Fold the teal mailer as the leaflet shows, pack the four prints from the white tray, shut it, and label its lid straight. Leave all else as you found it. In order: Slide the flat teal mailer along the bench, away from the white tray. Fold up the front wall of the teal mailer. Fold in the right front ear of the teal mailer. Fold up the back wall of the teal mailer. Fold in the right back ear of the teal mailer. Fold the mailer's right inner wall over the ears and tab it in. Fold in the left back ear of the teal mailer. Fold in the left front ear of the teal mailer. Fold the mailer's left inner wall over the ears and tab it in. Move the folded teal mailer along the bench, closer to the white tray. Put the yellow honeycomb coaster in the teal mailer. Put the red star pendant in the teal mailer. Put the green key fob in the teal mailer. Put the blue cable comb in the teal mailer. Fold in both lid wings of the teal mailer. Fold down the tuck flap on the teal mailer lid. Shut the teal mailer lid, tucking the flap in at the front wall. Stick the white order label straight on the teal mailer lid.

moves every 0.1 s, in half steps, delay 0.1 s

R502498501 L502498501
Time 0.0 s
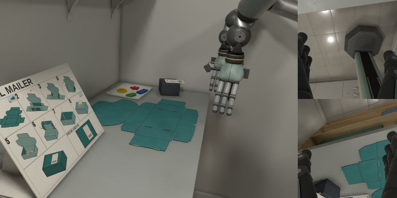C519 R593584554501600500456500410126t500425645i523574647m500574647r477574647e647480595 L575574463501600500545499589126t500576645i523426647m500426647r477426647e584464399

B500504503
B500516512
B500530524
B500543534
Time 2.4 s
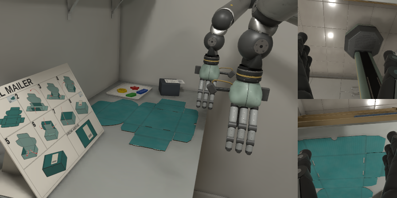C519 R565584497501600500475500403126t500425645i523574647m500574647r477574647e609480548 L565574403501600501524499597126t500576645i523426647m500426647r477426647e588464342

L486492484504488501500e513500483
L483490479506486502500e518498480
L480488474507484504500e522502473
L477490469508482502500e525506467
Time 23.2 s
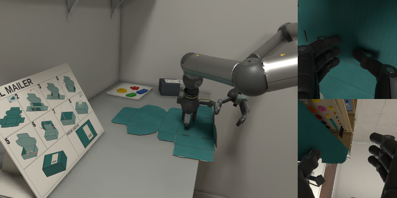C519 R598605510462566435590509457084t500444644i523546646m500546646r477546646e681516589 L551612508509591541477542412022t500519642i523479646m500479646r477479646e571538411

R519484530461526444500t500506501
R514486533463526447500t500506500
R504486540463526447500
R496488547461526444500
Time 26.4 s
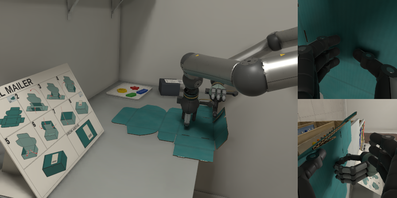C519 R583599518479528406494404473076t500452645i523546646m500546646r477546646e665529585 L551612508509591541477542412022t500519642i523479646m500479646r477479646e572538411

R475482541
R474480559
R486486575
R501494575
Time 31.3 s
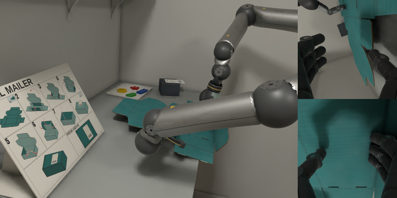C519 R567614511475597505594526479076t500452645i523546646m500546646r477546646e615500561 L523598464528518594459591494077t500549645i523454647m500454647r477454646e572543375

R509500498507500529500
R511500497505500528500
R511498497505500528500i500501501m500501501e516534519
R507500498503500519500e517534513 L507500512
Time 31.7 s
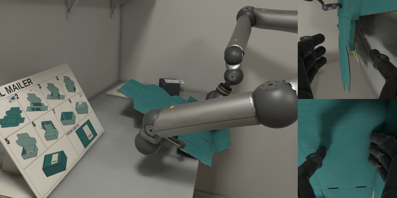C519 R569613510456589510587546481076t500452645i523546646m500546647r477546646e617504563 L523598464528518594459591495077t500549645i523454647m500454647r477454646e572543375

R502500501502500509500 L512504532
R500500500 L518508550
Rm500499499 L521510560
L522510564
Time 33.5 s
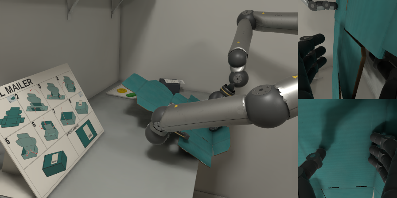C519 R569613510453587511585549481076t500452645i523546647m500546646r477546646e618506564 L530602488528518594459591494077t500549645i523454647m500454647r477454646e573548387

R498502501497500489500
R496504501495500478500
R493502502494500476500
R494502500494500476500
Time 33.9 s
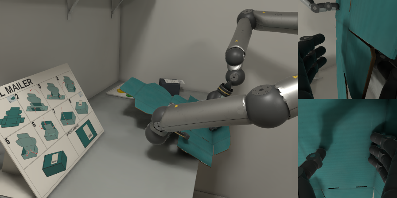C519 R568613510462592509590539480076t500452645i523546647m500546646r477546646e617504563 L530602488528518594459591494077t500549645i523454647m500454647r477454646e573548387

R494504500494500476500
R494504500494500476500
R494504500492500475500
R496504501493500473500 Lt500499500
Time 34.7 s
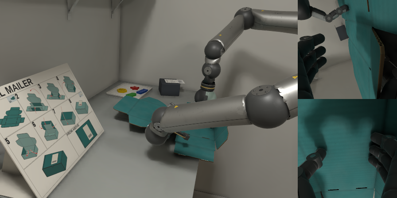C519 R566615511499600500598501478076t500453645i523547647m500546646r477547646e611504556 L530603487528518594459591494081t500552645i523454647m500454647r477454646e574549387

R502518501496500482500t500499501 Lt500493500
Lt500492500
Rt500497501 Lt500491500
Lt500490500
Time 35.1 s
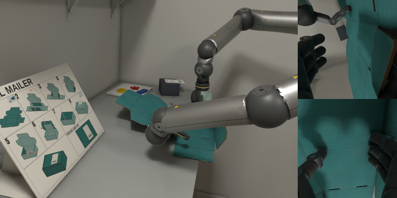C519 R565615511505600498597494478075t500454644i523546647m500546646r477546646e609504554 L530603487528518594459591495082t500553645i523454647m500454647r477454646e574549387

R506518500498498491500 L502494501501502504500t500494500i500502500m500502500r500502500
Rt500496502 L510496501503506519500t500496500i500505500m500505500r500505500
L516496500505510536500t500497500i500509500m500509500r500509500
L521498499505514543500i500511500m500511500r500511500
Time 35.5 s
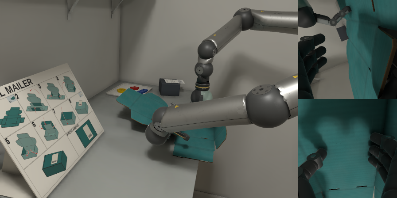C519 R565615511505600498597494478074t500454644i523546647m500546646r477546646e609504554 L531603487529519594450587497080t500554644i523457647m500457647r477457646e573548385

Rt500495501 L522498502505514543500i500512500m500512500r500512500
Rt500495501 L520498503505512543500i500512500m500512500r500512500
Rt500494501 L520500503505510545500t500488501i500500499m500500499r500501500
L517500505504510547500t500478500i500502499m500502499r500502499
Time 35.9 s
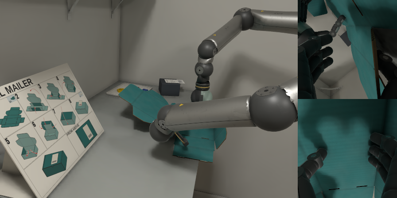C519 R565615511505600499597494478075t500454645i523546647m500546646r477546646e609504554 L535603487529526592425566505069t500556644i523470647m500470647r477470647e573547378

Rt500493501 L517502505503510544500t500468497i500505498m500505498r500505498
R507520498 L517502507501510544500t500468496i500508498m500508498r500508498
Rt500493501 L517504505499508543500t500470494i500512498m500512498r500512498
L517506505497504543500t500475494i500513498m500513498r500512498
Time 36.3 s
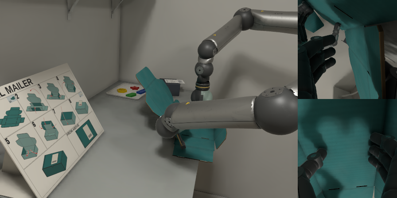C519 R565615511505600499597494478075t500454645i523546647m500546646r477546646e609504554 L537604487525534591408537511042t500534643i523474645m500474645r477474645e573545372

Rt500492501 L515508504495502542500t500479494i500513498m500513498r500512498
L515508504494502540500t500485496i500510499m500510499r500509499
L514508504495500536500t500508505i500490503m500490503r500490503
L510508501496500522500t500513507
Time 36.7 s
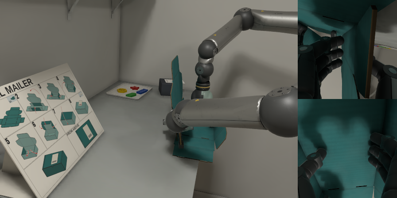C519 R565615511505600499597495478076t500453645i523546647m500546646r477546646e609504554 L539605488513542590401507511013t500517640i523487643m500487643r477487643e574544366

Rt500492500 Lt500515506i500487503m500487503
Lt500509503
hold
Lt500501500
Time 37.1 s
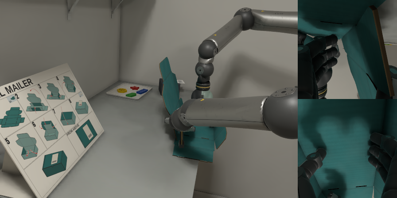C519 R565615511505600499597495478076t500452645i523546647m500546646r477546646e609504554 L540605488511544589401501511043t500534647i523474647m500474647r477474646e574544366

Lt500498499
Lt500496499
L508504500496496514500t500495499
L522502504493492535500t500494498
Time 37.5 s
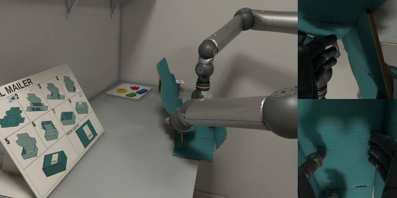C519 R566615511505600498597494478076t500452645i523546647m500546646r477546646e609504554 L540606488510544589401499511044t500535647i523474647m500474647r477474646e575544365

L526506503492492539500t500493498
L518516503495494526500t500493498
Rt500492500 L510526501497496512500t500493499
L506532500t500493499
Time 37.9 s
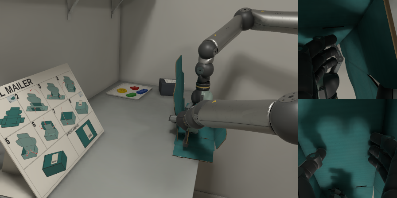C519 R566615511505600499597494478076t500452645i523546647m500546646r477546646e609504554 L543607489494548587403477506041t500532645i523474647m500474647r477474646e577545361

L507536498498500499500t500493499
L505542497t500496499m500501500
L503546497t500495499i500501501m500502500r500502500
Rt500495501 L502546494t500493498i500501501m500504499r500503499
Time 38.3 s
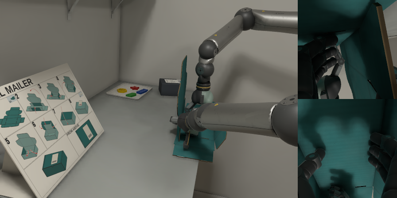C519 R566615511506600499597494478078t500450644i523546647m500546646r477546646e609505554 L543608489494547588403476506039t500530645i523477644m500474647r477474646e577546362

hold
Rt500496501 Lt500494499i500499502m500502500r500502500
Rt500496501 Lt500496499i500497502
Rt500497501 Lm500499500r500499500
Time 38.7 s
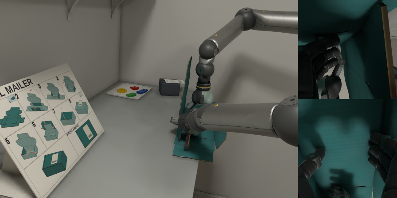C519 R566615511505600499597494478078t500451645i523546647m500546646r477546646e609505554 L544609490495547588403477507035t500529645i523479643m500477646r477477646e577546362

R500506500 Lt500498500i500496503r500499500
R502480501t500497501 Lm500498500r500498500
R503452511492502492500
R509428527483510493500t500503500e538460543 Lt500497499m500499500
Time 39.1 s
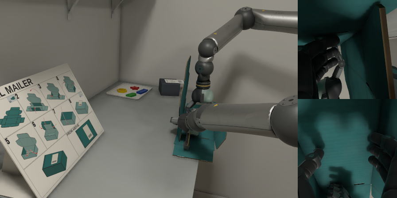C519 R566610511509600496597491477081t500448646i523546647m500546646r477546646e610502555 L544609490496547588403478507037t500530645i523478643m500476646r477475646e577546362

R518424548470518494500e568466572 Lt500496499i500498503m500501500r500501500
R523436562460526494500t500504499e589488586 Lt500495499
R519454569452532493500e596510583
R511476567446534494500 Li500498503
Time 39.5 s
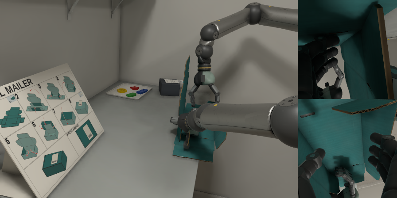C519 R571595523509594467591479464077t500452645i523546647m500546646r477546646e628499573 L544609490495548588403478507036t500529645i523478643m500476646r477476646e577546362

R508494564442536493500
R509500560442536491500 Lt500496499
R506500562444536493500 Li500497503
R501506565444536493500 Lm500499500
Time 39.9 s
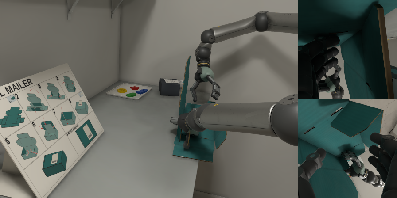C519 R572593536499571429577456454076t500452645i523546647m500546646r477546646e643509582 L544609490495548588403478507036t500529645i523478643m500476646r477476646e577546362

R498516568446536494500 Lt500497499r500499500
R495524571444536493500
R487528571444536493500
R471530569446536494500e475592469 Lt500495499i500498503m500501500r500501500
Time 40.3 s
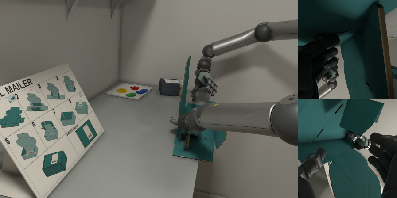C519 R571597551479537409562433459076t500452645i523546647m500546646r477546646e645523580 L544609490495548588403478507037t500530644i523479643m500476646r477475646e577546362

R455526554458528495500e458586456 Lt500493499m500502500r500502500
R440516530476516498500e440566445 Li500499503
R428508512488510499500e429556431
R445506504492506498500e447544442 Lt500495499i500498503
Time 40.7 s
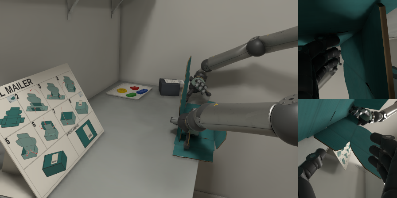C519 R559600560467517407554423466076t500452645i523546647m500546646r477546646e633539568 L544609490495548588403478507034t500529644i523478643m500477646r477477646e577546362

Re480522474 Lt500497499i500497503m500499500r500499500
R492500498 Lt500498500m500498500r500498500
Lt500499500i500496503
Lm500498500r500498500
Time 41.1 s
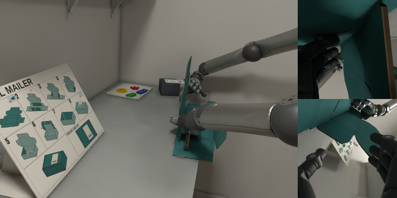C519 R556601560466516407554422467076t500452645i523546647m500546646r477546646e631541565 L544609490495548588403478507036t500529645i523479643m500476646r477476646e577546362

Lt500499500
Lt500498499
R495502497 Lt500496499i500497503m500501500r500501500
R493502496 Lt500495499i500498503
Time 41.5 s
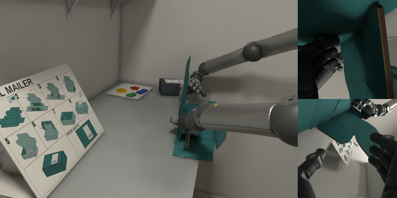C519 R556601560466516407554422467076t500452645i523546647m500546646r477546646e630541565 L544609490495548588403478507037t500530645i523478643m500475646r477475646e577546362

Lt500494499m500502500r500502500
L498542491t500493499
Lt500494499
Lt500496499
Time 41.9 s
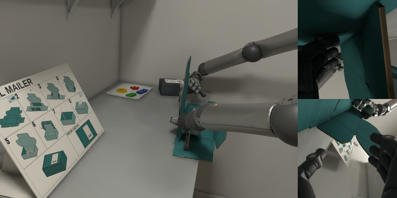C519 R555601560466516407554422467076t500452645i523546647m500546646r477546646e630542564 L544609490495548588403478507034t500528645i523478643m500477646r477477646e577546362

Lt500498499i500497503m500499500r500499500
Lt500499499m500498500r500498500
L496542493496498499500t500499500i500496504
L496542493495498497500t500499500
L496542493495498497500t500496500i500497504m500501500r500501500
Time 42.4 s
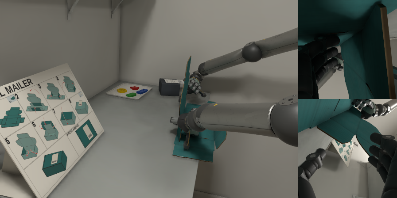C519 R555601560466516407554422467076t500452645i523546647m500546646r477546646e630542564 L544609490496548588402480507037t500530644i523478643m500475646r477475646e576546363

Lt500493499i500499503m500502500r500502500
Lr500503500
Lr500502500
Lt500496499i500498503r500499500
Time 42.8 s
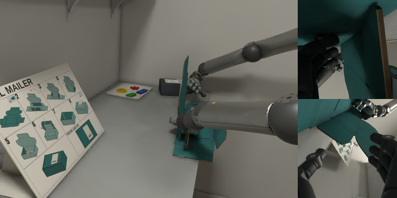C519 R555601560466516407554422467076t500452645i523546647m500546646r477546646e630542564 L543609490497549587402482507034t500528645i523478643m500477646r477477646e576546363

Lt500499499i500497503m500499500
L498544491496498501500m500498500r500498500
Lt500501500i500497504r500498500
L498544491496498499500
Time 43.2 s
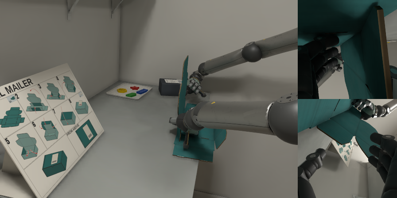C519 R555601560466516407554422467076t500452645i523546647m500546646r477546646e630542564 L543609490498549587402483507036t500529644i523477643m500476646r477475646e576546363

Lt500497500i500498504m500501500r500501500
Lt500494499i500499503m500502500r500502500
Lt500493499
hold
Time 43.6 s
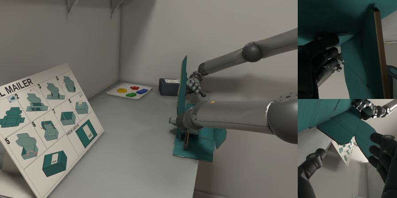C519 R555601560466516407554422467076t500452645i523546647m500546646r477546646e630542564 L543609490498550587402484507034t500528645i523478643m500477646r477476646e576545363

Lt500496499
Lt500499499i500498503m500499500r500499500
Li500497504m500498500r500498500
R497500479 Lt500501500
R496502445 Lm500498500
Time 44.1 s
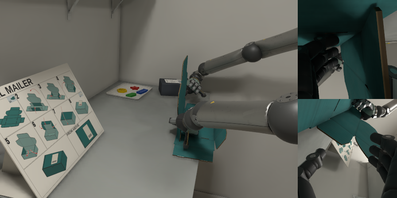C519 R555601559466516407554422467076t500452645i523546647m500546646r477546646e631541566 L543609490498549587402484507035t500529644i523478643m500476646r477476646e576546363

R516502438 Lt500498500m500499500
R544500452 Lt500495499i500499503m500502500r500502500
R558500460 Lt500493499
R556498453
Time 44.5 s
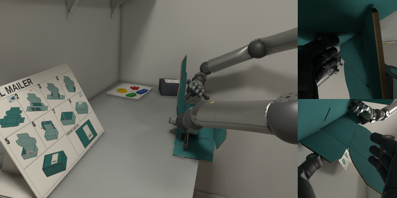C519 R561601548465516408554423466077t500452645i523546647m500546646r477546646e647538576 L543609490499549587402484507036t500529644i523478643m500476646r477476646e576545363

R538500442 Li500500503m500502500r500502500
R518500432 Lt500497500i500499504m500501500r500501500
R496504431 Lt500499500i500498504m500499500r500499500
R478508436t500502501
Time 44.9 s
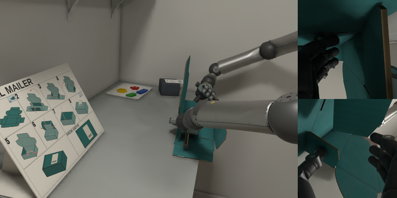C519 R568601535465516408554423466078t500451645i523546647m500546646r477546646e658541579 L543609490498549587402484507032t500527645i523478643m500478646r477477646e576546363

R463510447 Lt500500499i500497504
R452508462 Lm500498500r500498500
R457506476 Lt500499500
R476504489 Lt500499500
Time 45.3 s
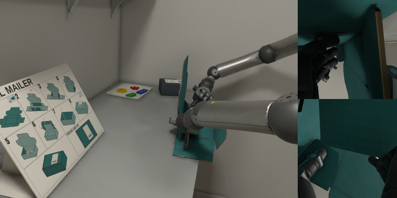C519 R560602524466516407554422467076t500453645i523546647m500546646r477546646e652545575 L543609490499549587402484507036t500529644i523478643m500476646r477476646e576546364

R492500500 Lt500496500i500498504m500501500r500501500
R505498505 Lt500494499i500499503m500502500r500502500
R522494520
R543488540t500499499 Lt500495499
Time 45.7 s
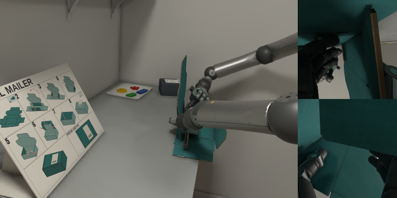C519 R560602524466516407554422467075t500453645i523546647m500546646r477546646e653544576 L543609490499549587402484507035t500529645i523478643m500476646r477476646e576546364

R546488560 Lt500497499i500498503
R536496574 Lt500498499m500499500r500499500
R518500557t500499500 Lt500499500i500497504
R505500528 Lm500498500
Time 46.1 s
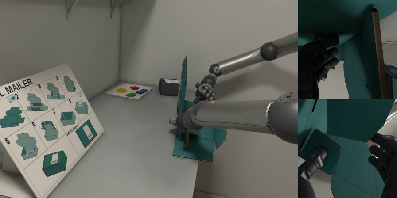C519 R569600538465516408554423466076t500452645i523546647m500546646r477546646e657539579 L543609490499549587402484507035t500529645i523478642m500477646r477476646e576546364

Lt500499500r500499500
hold
Lt500498500
Li500498504m500501500
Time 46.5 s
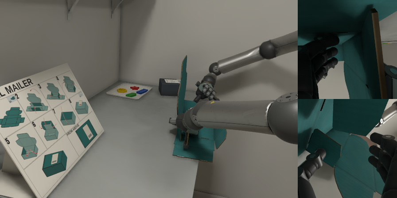C519 R569600540466516407554422467077t500452645i523546647m500546646r477546646e656539579 L543609490499549587402484507037t500529645i523478643m500475646r477475646e576546364

Lt500497499
R500502500 Lr500501500
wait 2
R500498500499500496500 Lt500498500
R514484502496502470500 Li500497504r500499500
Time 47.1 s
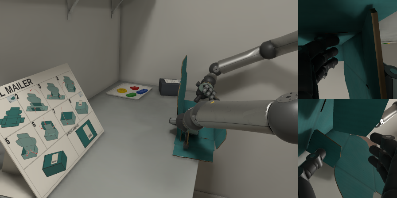C519 R569601540466516407553422467077t500452645i523546647m500546646r477546646e657539579 L543609490499549587402484507036t500529645i523478643m500476646r477476646e576546364

R531470502492502444500
R549472496491502440500
R563480488492500446500 Lm500499500
R582490480495500457500
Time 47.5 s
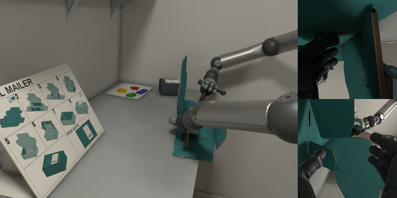C519 R578595539471523407520407471077t500452645i523546647m500546646r477546646e664534583 L543609490499549587402484507036t500529645i523478643m500476646r477475646e576546364

R588498472496500468500
R579500461497500474500
R556500453497500481500
R515496450499498489500
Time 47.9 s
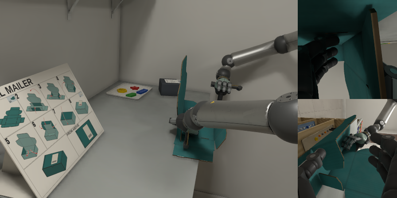C519 R596595532477527406497404473077t500452645i523546647m500546646r477546646e680531586 L543609490499549587402484507037t500529645i523478643m500475646r477475646e576546364

R479490453 Lm500501500
R459486475
R455482498500500500500
R465488507
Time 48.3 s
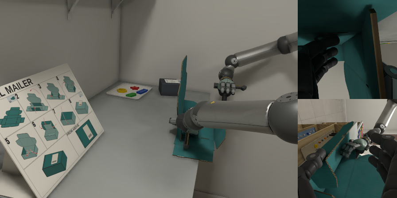C519 R592592525479527406494404473077t500452645i523546647m500546646r477546646e676533585 L543609490499549587402484507036t500529645i523478643m500476646r477475646e576546364

R480494505
R504502509
R528508520t500501500 Lm500499500
R540512552500502500500
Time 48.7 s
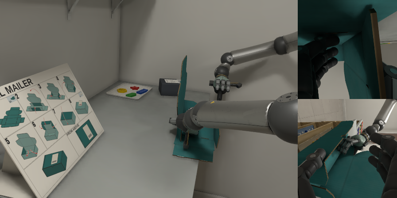C519 R590591527479527406494404473077t500452645i523546647m500546646r477546646e676532585 L543609490499549587402484507036t500529645i523478643m500476646r477475646e576546364

R540516583502506499500
R526528598507518498500
R512542596509532496500
R507556591512534495500
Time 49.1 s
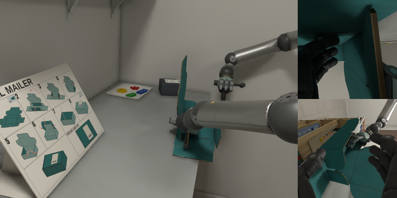C519 R597596545469531410490405471077t500452645i523546647m500546646r477546646e684528586 L543609490499549587402484507037t500529645i523478643m500475646r477475646e576546363

R503562582512530495500 Lm500501500
R492568562507520498500
R477566539
R455542523
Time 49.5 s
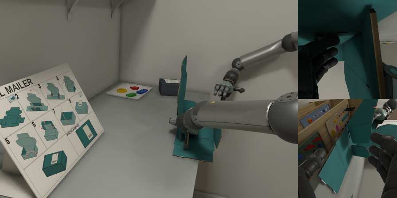C519 R597610561455537419482407468077t500452645i523546647m500546646r477546646e681533585 L543609490498549587402484507036t500530645i523478643m500476646r477475646e576546364

R440516515
R457502505
Lm500499500
R498500499501500498500
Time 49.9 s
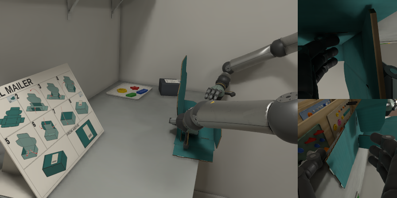C519 R588614564455537419482407468077t500452645i523546647m500546646r477546646e672536584 L543609490499549587402484507036t500529645i523478643m500476646r477475646e576546364

hold
hold
R497466497
R497430495
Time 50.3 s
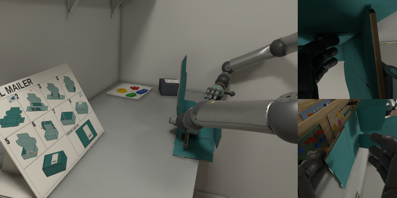C519 R588613564455537419482407468077t500452645i523546647m500546646r477546646e673535584 L543609490499549587402484507037t500529645i523478643m500475646r477475646e576546363

R499418489500496500500
R496418482500492500500
R492424475500488500500
R490424466500482500500
